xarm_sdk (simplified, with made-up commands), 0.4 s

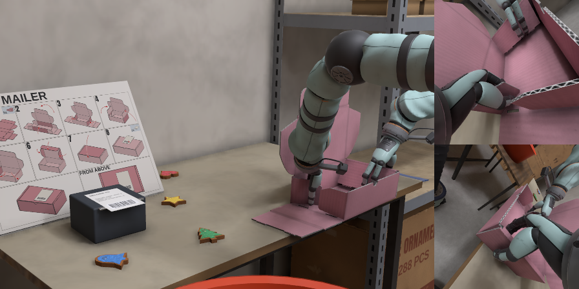R 536 -126 32, 17 -7 -98, 2 100 -7, 44, tips 13 16 104, 18 68 106, 4 77 105. L 600 62 15, 10 0 -99, -50 86 -6, 0, tips 15 -34 104, 21 -44 105, 3 -44 104. Base. Camera -171 1102 471, 70 -67 -25, -69 -73 1
right.set_servo_cartesian([536.3, -126.4, 32.1, -175.9, 10.0, 179.4])
right.set_gripper_position(463)
right.move_thumb(12.7, 15.8, 104.4)
right.move_index(17.9, 67.8, 105.8)
right.move_middle(3.6, 76.7, 105.5)
left.set_servo_cartesian([599.8, 62.2, 15.4, -176.8, 5.0, -149.4])
left.set_gripper_position(0)
left.move_thumb(15.3, -33.8, 103.9)
left.move_index(21.4, -43.5, 105.4)
left.move_middle(2.9, -43.7, 104.1)
base.move(0.0, 0.0, 0.0)

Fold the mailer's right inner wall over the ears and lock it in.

right.set_servo_cartesian([539.3, -128.9, 29.4, -176.6, 9.9, 179.3])
right.set_gripper_position(227)
right.move_thumb(12.7, 20.9, 103.3)
right.move_index(18.0, 60.2, 105.0)
right.move_middle(3.6, 71.7, 105.2)
left.set_servo_cartesian([598.6, 62.5, 1.8, -177.2, 5.1, -149.8])
left.move_thumb(15.4, -54.0, 95.0)
left.move_index(16.8, -31.2, 99.8)
left.move_middle(3.5, -38.8, 101.4)
